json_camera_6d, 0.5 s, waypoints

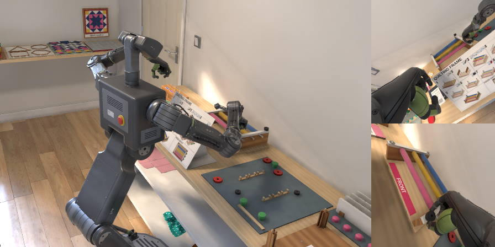R 271 54 2035, -6 90 44, 51 -35 79, 12, tips 12 27 125, 18 64 125, 7 45 70, -10 41 62, -22 41 56. L -137 -248 2054, -5 90 43, -89 15 -42, 16, tips 17 -26 107, 17 -69 108, 6 -44 74, -10 -40 66, -22 -39 60. Base. Camera 1857, 6 -90 -44
{"right": {"position": [0.271, 0.054, 2.035], "rotation": [-0.859, -0.271, 0.434, 0.508, -0.352, 0.786], "gripper": 0.012, "thumb": [0.012, 0.027, 0.125], "index": [0.018, 0.064, 0.125], "middle": [0.007, 0.045, 0.070], "ring": [-0.010, 0.041, 0.062], "little": [-0.022, 0.041, 0.056]}, "left": {"position": [-0.137, -0.248, 2.054], "rotation": [0.446, 0.409, -0.796, -0.893, 0.152, -0.423], "gripper": 0.016, "thumb": [0.017, -0.026, 0.107], "index": [0.017, -0.069, 0.108], "middle": [0.006, -0.044, 0.074], "ring": [-0.010, -0.040, 0.066], "little": [-0.022, -0.039, 0.060]}, "base": [0.000, 0.000, 0.000]}

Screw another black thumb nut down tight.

{"right": {"position": [0.271, 0.054, 2.034], "rotation": [-0.859, -0.271, 0.435, 0.509, -0.352, 0.785], "gripper": 0.019, "thumb": [0.015, 0.023, 0.125], "index": [0.017, 0.070, 0.125], "middle": [0.007, 0.045, 0.071], "ring": [-0.010, 0.041, 0.062], "little": [-0.022, 0.041, 0.056]}, "left": {"position": [-0.137, -0.248, 2.054], "rotation": [0.446, 0.410, -0.795, -0.893, 0.152, -0.423], "gripper": 0.016, "thumb": [0.017, -0.026, 0.107], "index": [0.017, -0.069, 0.108], "middle": [0.006, -0.044, 0.074], "ring": [-0.010, -0.040, 0.066], "little": [-0.021, -0.039, 0.059]}, "base": [0.000, 0.000, 0.000]}
